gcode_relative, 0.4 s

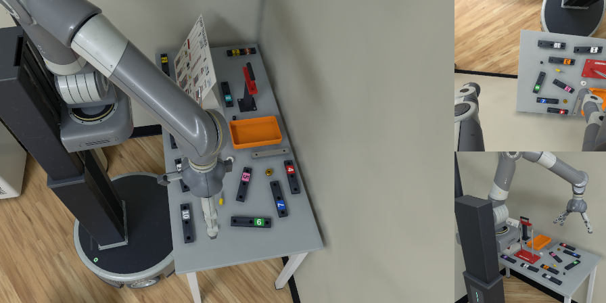R 333 -384 1170, 0 0 -100, 0 100 0, 152, tips 0 -93 176, 30 122 159, 0 90 178, -30 122 159. Base. Camera 279 -770 1981, 15 53 -84, 97 -23 3

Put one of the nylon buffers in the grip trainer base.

G91 G1 X4.5 Y8.7 Z-9.1 A0.0 B-1.0 C-5.5 S138.8
M100 (thumb) 0.0 11.6 -0.1
M100 (middle) 0.0 -12.0 0.0
